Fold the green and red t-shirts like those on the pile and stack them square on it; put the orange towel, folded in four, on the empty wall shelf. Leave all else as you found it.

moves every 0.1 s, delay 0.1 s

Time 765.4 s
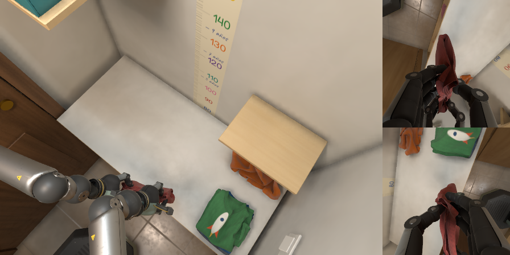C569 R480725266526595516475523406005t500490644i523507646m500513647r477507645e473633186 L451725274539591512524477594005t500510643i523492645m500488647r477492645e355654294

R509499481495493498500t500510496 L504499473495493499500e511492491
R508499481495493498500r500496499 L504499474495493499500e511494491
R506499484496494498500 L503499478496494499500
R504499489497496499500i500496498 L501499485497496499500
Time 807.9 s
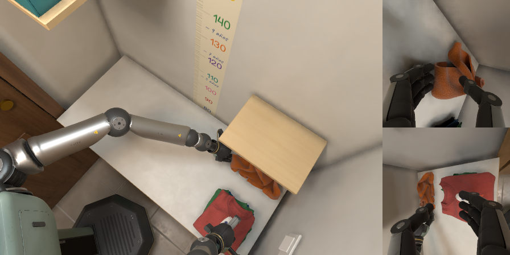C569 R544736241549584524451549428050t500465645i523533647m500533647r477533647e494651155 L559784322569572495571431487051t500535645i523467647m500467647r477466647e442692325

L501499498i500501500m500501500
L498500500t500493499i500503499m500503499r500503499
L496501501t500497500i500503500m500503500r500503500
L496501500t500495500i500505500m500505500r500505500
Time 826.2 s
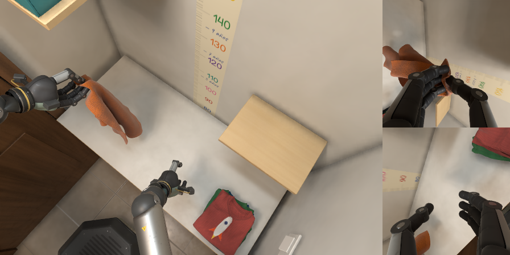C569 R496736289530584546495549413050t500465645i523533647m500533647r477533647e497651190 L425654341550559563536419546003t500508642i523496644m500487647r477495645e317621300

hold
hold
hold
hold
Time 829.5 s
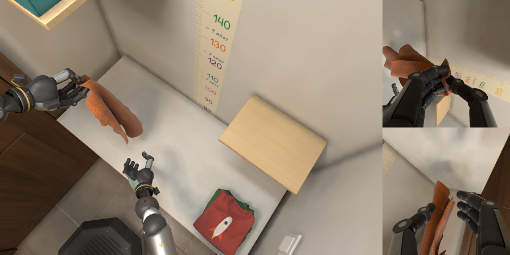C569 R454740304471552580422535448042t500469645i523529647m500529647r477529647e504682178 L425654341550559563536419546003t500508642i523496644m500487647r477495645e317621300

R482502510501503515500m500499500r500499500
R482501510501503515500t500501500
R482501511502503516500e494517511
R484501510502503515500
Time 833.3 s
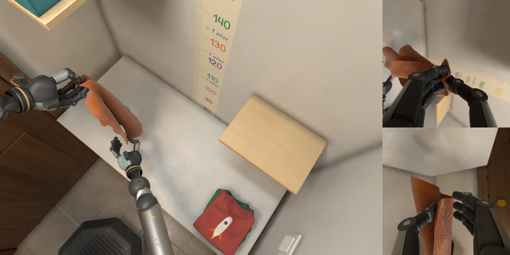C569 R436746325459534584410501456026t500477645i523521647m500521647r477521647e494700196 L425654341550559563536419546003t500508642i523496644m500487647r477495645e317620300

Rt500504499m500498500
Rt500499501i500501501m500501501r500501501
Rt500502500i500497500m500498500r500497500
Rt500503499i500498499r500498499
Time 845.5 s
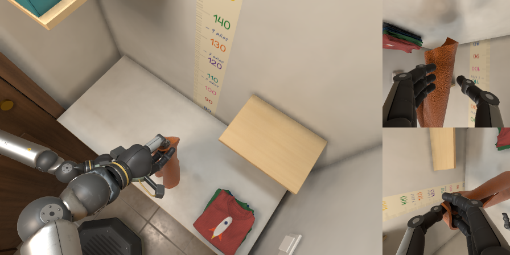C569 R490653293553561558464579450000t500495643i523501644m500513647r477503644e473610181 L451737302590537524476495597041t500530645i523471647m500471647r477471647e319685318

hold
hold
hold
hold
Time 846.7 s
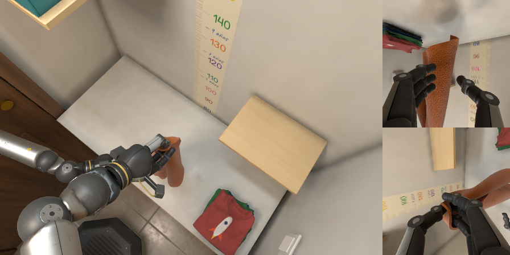C569 R490653293553562558464579450000t500495643i523501644m500513647r477503644e473610181 L451737302590537524476495597041t500530645i523471647m500471647r477471647e319685318

hold
hold
hold
hold
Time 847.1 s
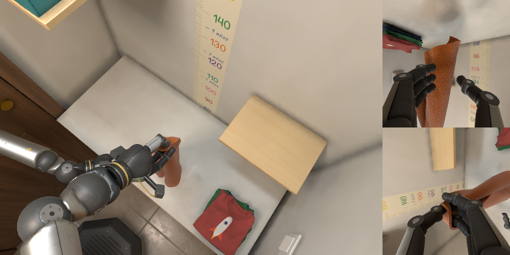C569 R490653293553561558464579450000t500495643i523501644m500513647r477503644e473610181 L451737302590537524476495597041t500530645i523471647m500471647r477471647e319685318

hold
hold
hold
hold
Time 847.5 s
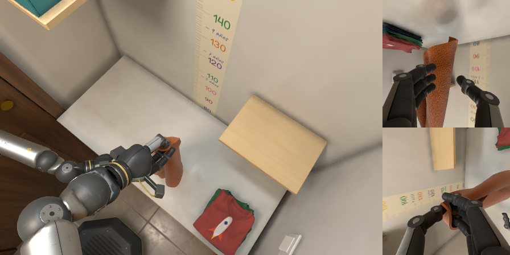C569 R490653293553561558464579450000t500495643i523501644m500513647r477503644e473610181 L451737302590537524476495597041t500530645i523471647m500471647r477471647e319685318

hold
hold
hold
hold
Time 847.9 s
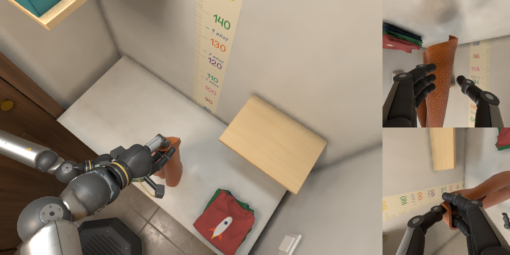C569 R490653293553561558464579450000t500495643i523501644m500513647r477503644e473610181 L451737302590537524476495597041t500530645i523471647m500471647r477471647e319685318

hold
hold
hold
hold
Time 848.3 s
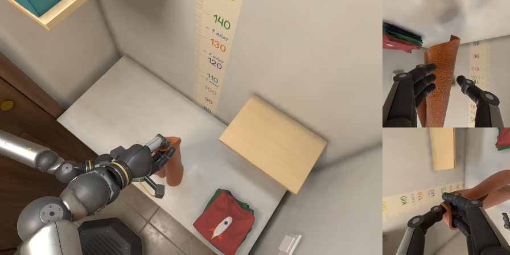C569 R490653293553561558464579450000t500495643i523501644m500513647r477503644e473610181 L451737302590537524476495597041t500530645i523471647m500471647r477471647e319685318

hold
hold
hold
hold
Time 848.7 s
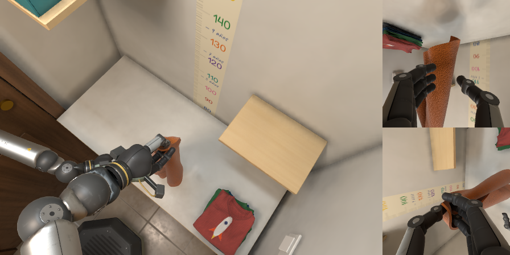C569 R490653293553561558464579450000t500495643i523501644m500513647r477503644e473610181 L451737302590537524476495597041t500530645i523471647m500471647r477471647e319685318

hold
hold
hold
hold
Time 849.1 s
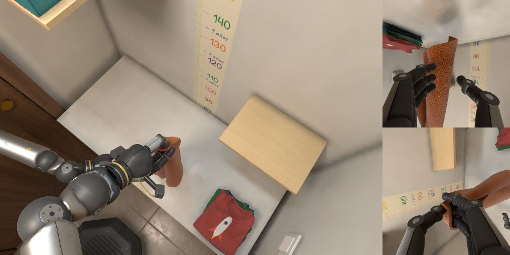C569 R490653293553561558464579450000t500495643i523501644m500513647r477503644e473610181 L451737302590537524476495597041t500530645i523471647m500471647r477471647e319685318

hold
hold
hold
hold
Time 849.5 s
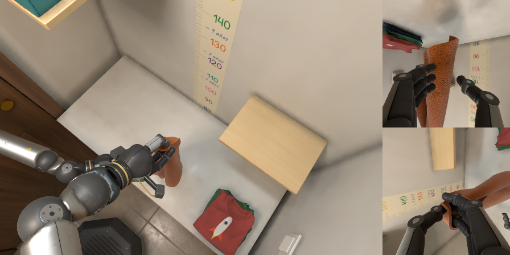C569 R490653293553562558464579450000t500495643i523501644m500513647r477503644e473610181 L451737302590537524476495597041t500530645i523471647m500471647r477471647e319685318

hold
hold
hold
hold
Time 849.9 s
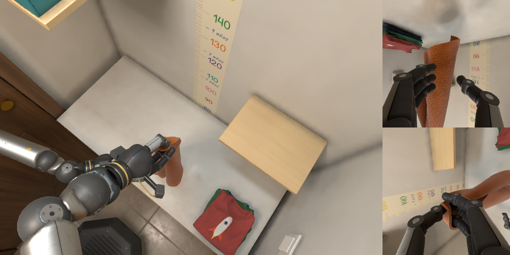C569 R490653293553562558464579450000t500495643i523501644m500513647r477503644e473610181 L451737302590537524476495597041t500530645i523471647m500471647r477471647e319685318

hold
hold
hold
hold
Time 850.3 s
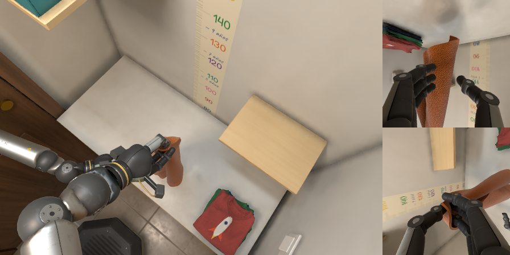C569 R490653293553562558464579450000t500495643i523501644m500513647r477503644e473610181 L451737302590537524476495597041t500530645i523471647m500471647r477471647e319685318

hold
hold
hold
hold
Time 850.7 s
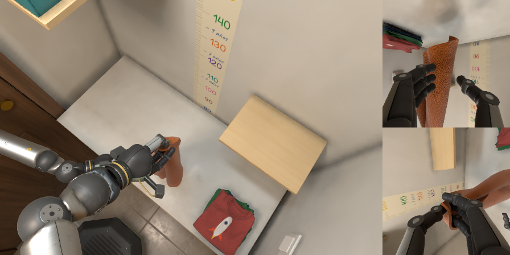C569 R490653293553561558464579450000t500495643i523501644m500513647r477503644e473610181 L451737302590537524476495597041t500530645i523471647m500471647r477471647e319685318

hold
hold
hold
hold
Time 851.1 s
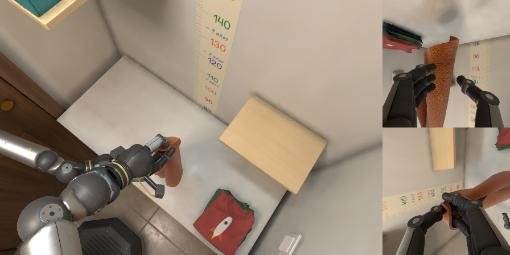C569 R490653293553561558464579450000t500495643i523501644m500513647r477503644e473610181 L451737302590537524476495597041t500530645i523471647m500471647r477471647e319685318

hold
hold
hold
hold
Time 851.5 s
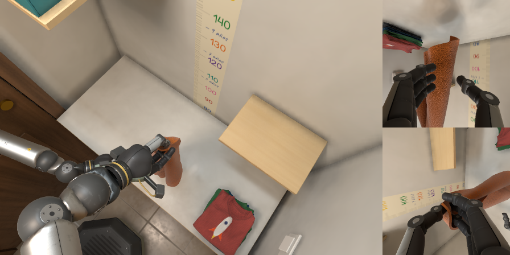C569 R490653293553561558464579450000t500495643i523501644m500513647r477503644e473610181 L451737302590537524476495597041t500530645i523471647m500471647r477471647e319685318

hold
hold
hold
hold
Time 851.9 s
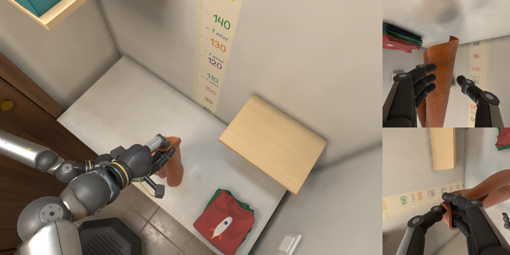C569 R490653293553561558464579450000t500495643i523501644m500513647r477503644e473610181 L451737302590537524476495597041t500530645i523471647m500471647r477471647e319685318

hold
hold
hold
R500499499498498497500
R500499499496496494500
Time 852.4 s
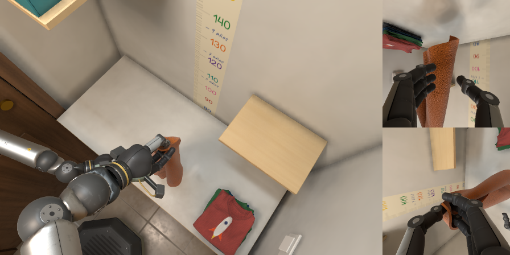C569 R490653293553561558464579449000t500495643i523501644m500513647r477503644e473610181 L451737302590537524476495597041t500530645i523471647m500471647r477471647e319685318

R499499498494495492500
R499499498493493490500
R499499499493492488500
R499499499493492488500
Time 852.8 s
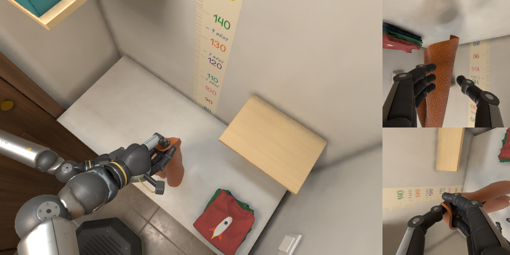C569 R490653293556560557480577439000t500495643i523501644m500513647r477503644e472609182 L451737302590537524476495597041t500530645i523471647m500471647r477471647e319685318

R499499498492493488500
R499500498492493489500
R499500499493492489500
R499499499493492488500e495496501
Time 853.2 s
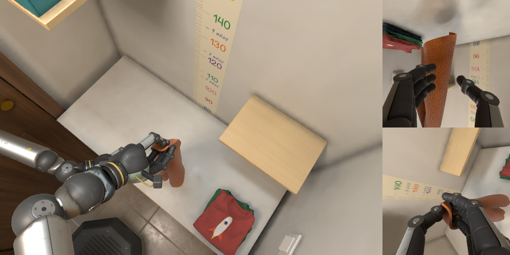C569 R490653293560556557501571429000t500495643i523501644m500513647r477503644e469608183 L451737302590537524476495597041t500530645i523471647m500471647r477471647e319685318

R500499498493493488500
R499499498492493489500
R499499498492492489500
R500500498493492489500
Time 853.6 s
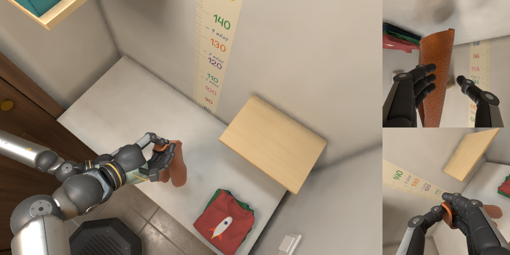C569 R489653293562552558522560423000t500496643i523501644m500513647r477503644e467606182 L451737302590537524476495597041t500530645i523471647m500471647r477471647e319685318

R500500498493492489500
R500499498492492488500
R499499498492493488500
R499499498493493489500e495497500
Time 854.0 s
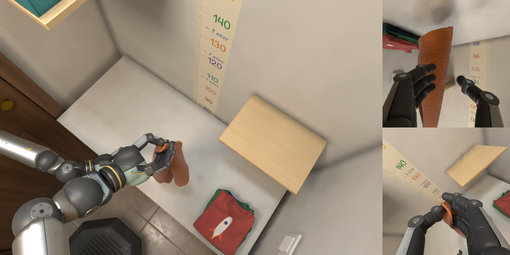C569 R490653293564548560540545420000t500496643i523501644m500513647r477503644e466605182 L451737302590537524476495597041t500530645i523471647m500471647r477471647e319685318

R499499499493492489500
R499499498492492488500
R500500498492493488500
R499500499493492489500e505503501
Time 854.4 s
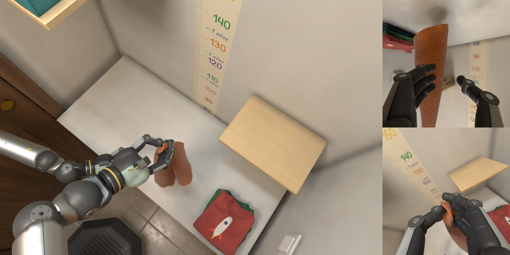C569 R490653293566544561556527421000t500496643i523501644m500513647r477502644e465604181 L451737302590537524476495597041t500530645i523471647m500471647r477471647e319685318

R499499498493492489500e511507500
R500499498493492489500
R501500498492492488500
R500499498492492488500
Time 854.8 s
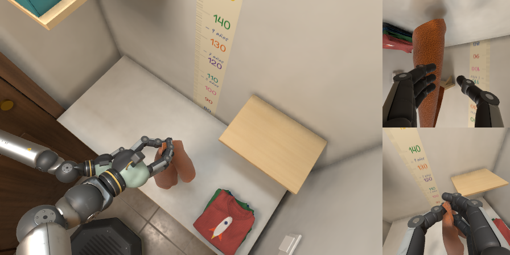C569 R490653293565540565568507427000t500496643i523501644m500513647r477502644e467605180 L451737302590537524476495597041t500530645i523471647m500471647r477471647e319685318

R499499498492493488500e507505499
R499499498493493489500e511508501
R500500498493492489500
R500499498493492489500
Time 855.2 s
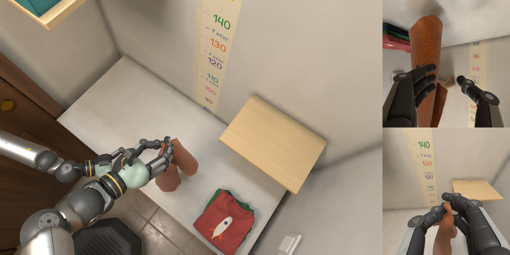C569 R489653293564537567575486436000t500496643i523501644m500513647r477502644e469606179 L451737302590537524476495597041t500530645i523471647m500471647r477471647e319685318

R500499498494494491500
R499498498496496493500
R499499499498498496500
hold
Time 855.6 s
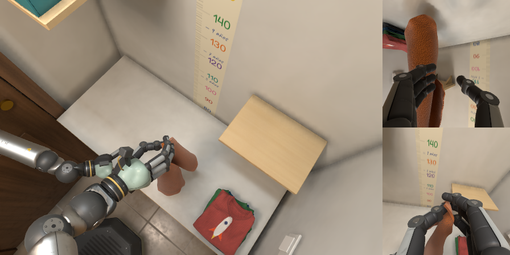C569 R489653293563534570578471444000t500496642i523501644m500513647r477502643e470606177 L451737302590537524476495597041t500530645i523471647m500471647r477471647e319685318

hold
R500499498
hold
hold
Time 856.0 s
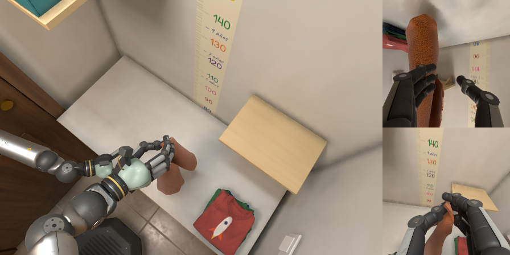C569 R490653293563534570578471444000t500496642i523501644m500513647r477502643e470606177 L451737302590537524476495597041t500530645i523471647m500471647r477471647e319685318

R499499498
R499499498
hold
hold
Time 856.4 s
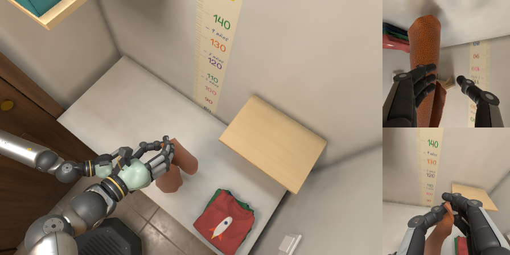C569 R489653293563534570578471444000t500496642i523501644m500513647r477502643e470606177 L451737302590537524476495597041t500530645i523471647m500471647r477471647e319685318

hold
hold
hold
hold
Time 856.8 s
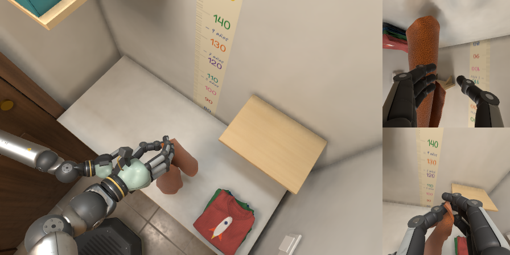C569 R489653293563534570578471444000t500496642i523501644m500513647r477502643e470606177 L451737302590537524476495597041t500530645i523471647m500471647r477471647e319685318

hold
hold
hold
hold
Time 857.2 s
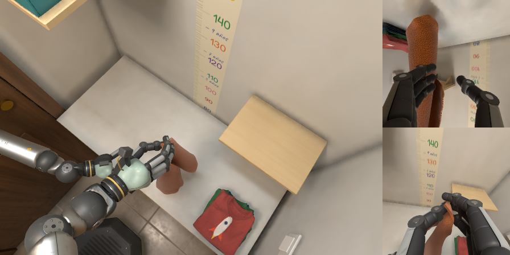C569 R489653293563534570578471444000t500496642i523501644m500513647r477502643e470606177 L451737302590537524476495597041t500530645i523471647m500471647r477471647e319685318

hold
hold
hold
hold
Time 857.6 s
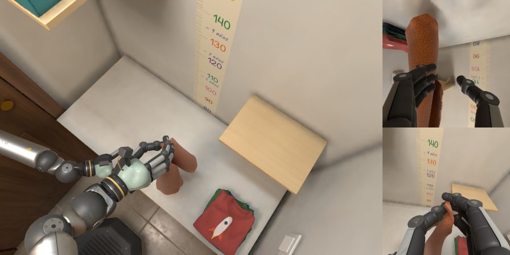C569 R489653293563534570578471444000t500496642i523501644m500513647r477502643e470606177 L451737302590537524476495597041t500530645i523471647m500471647r477471647e319685318

hold
hold
hold
hold
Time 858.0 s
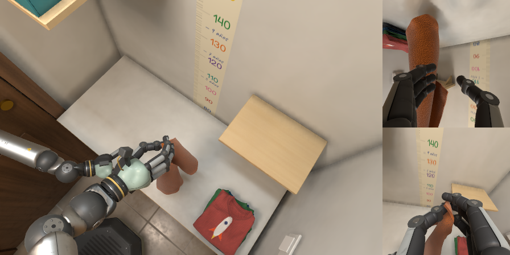C569 R489653293563534570578471444000t500496642i523501644m500513647r477502643e470606177 L451737302590537524476495597041t500530645i523471647m500471647r477471647e319685318

hold
hold
hold
hold
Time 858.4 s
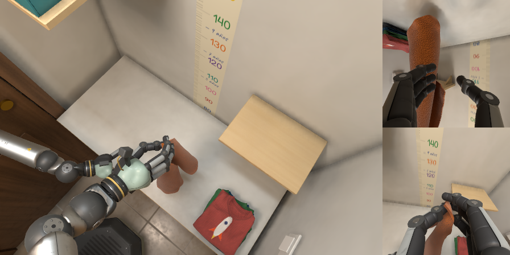C569 R489653293563534570578471444000t500496642i523501644m500513647r477502643e470606177 L451737302590537524476495597041t500530645i523471647m500471647r477471647e319685318

hold
hold
hold
hold
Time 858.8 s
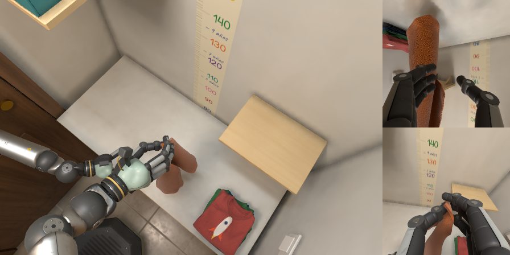C569 R489653293563534570578471444000t500496642i523501644m500513647r477502643e470606177 L451737302590537524476495597041t500530645i523471647m500471647r477471647e319685318

hold
hold
hold
hold
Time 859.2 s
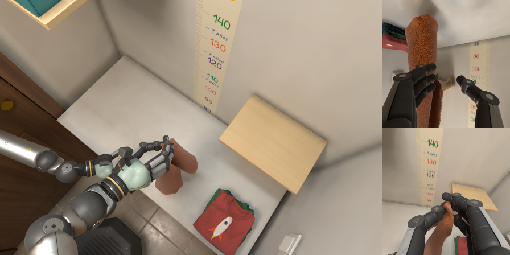C569 R489653293563534570578471444000t500496642i523501644m500513647r477502643e470606177 L451737302590537524476495597041t500530645i523471647m500471647r477471647e319685318

hold
hold
hold
hold
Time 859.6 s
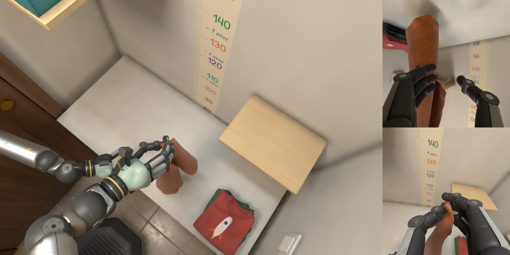C569 R489653293563534570578471444000t500496642i523501644m500513647r477502643e470606177 L451737302590537524476495597041t500530645i523471647m500471647r477471647e319685318

hold
hold
hold
hold
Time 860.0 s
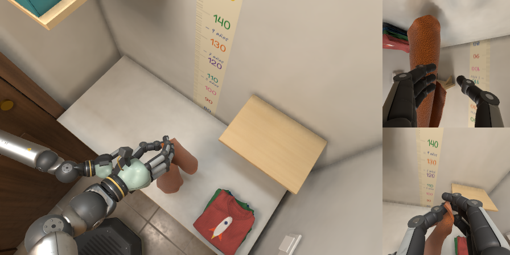C569 R489653293563534570578471444000t500496642i523501644m500513647r477502643e470606177 L451737302590537524476495597041t500530645i523471647m500471647r477471647e319685318

hold
hold
hold
hold
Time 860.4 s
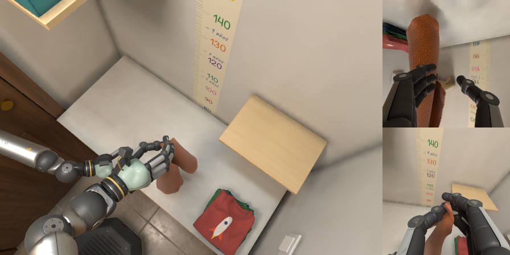C569 R489653293563534570578471444000t500496642i523501644m500513647r477502643e470606177 L451737302590537524476495597041t500530645i523471647m500471647r477471647e319685318

hold
hold
hold
hold
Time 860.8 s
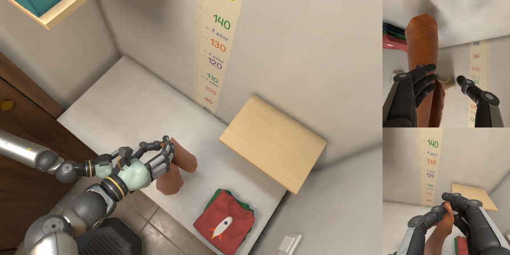C569 R489653293563534570578471444000t500496642i523501644m500513647r477502643e470606177 L451737302590537524476495597041t500530645i523471647m500471647r477471647e319685318

hold
hold
hold
hold
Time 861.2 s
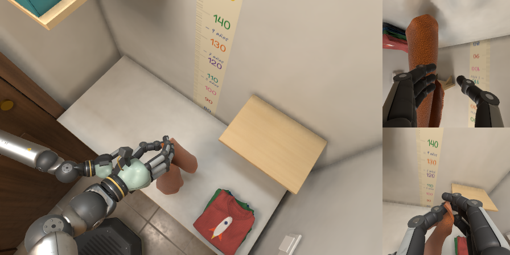C569 R489653293563534570578471444000t500496642i523501644m500513647r477502643e470606177 L451737302590537524476495597041t500530645i523471647m500471647r477471647e319685318

hold
hold
hold
hold
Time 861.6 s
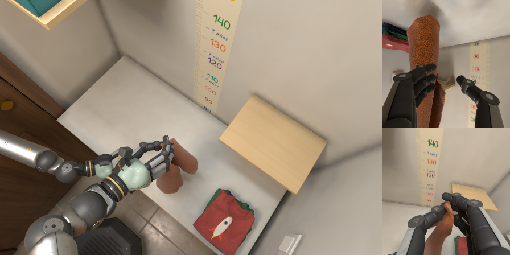C569 R489653293563534570578471444000t500496642i523501644m500513647r477502643e470606177 L451737302590537524476495597041t500530645i523471647m500471647r477471647e319685318

hold
hold
hold
L500494502500502500500
L501488505500504500500
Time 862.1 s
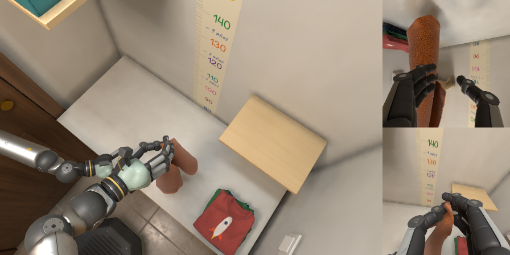C569 R489653293563534570578471444000t500496642i523501644m500513647r477502643e470606177 L451737302590537524476495597041t500530645i523471647m500471647r477471647e319685318

R499499498 L503481508500506499500
L504476511500507498500
L505476511500508499500e496484500
L506477510500508499500t500499500i500501500m500501500r500501500e499485500
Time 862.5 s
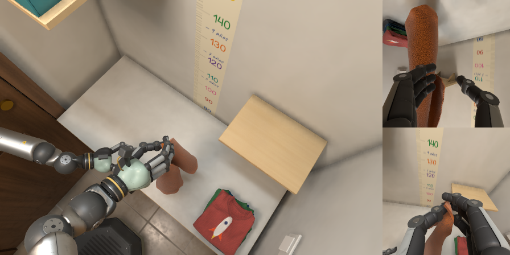C569 R489653293563534570578471444000t500496642i523501644m500513647r477502643e470606177 L452730306592536517484496599041t500530645i523471647m500471647r477471647e316681318

L507478510500508499500e498487501
L508479510500508498500e501490500
L509479508499508498500
L511482506499508499500
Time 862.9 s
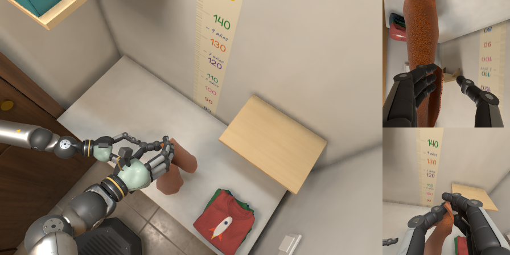C569 R489653293563534570578471444000t500496642i523501644m500513647r477502643e470606177 L455720311594534505496496600040t500530645i523472647m500472647r477472647e315674318

L516482504500508499500
L520483501500508499500
L523485498499508499500
L523486497499507498500
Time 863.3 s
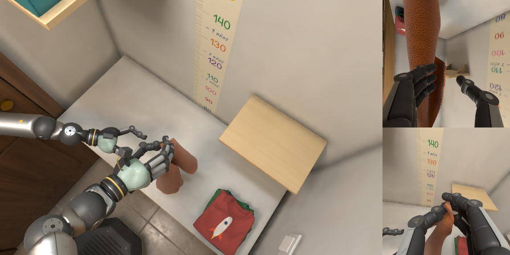C569 R489653293563534570578471444000t500496642i523501644m500513647r477502643e470606177 L462713313594533493508498600040t500530645i523472647m500472647r477472647e320672319

L520488497500506499500
L514492497500504499500
L507495497500502499500
hold
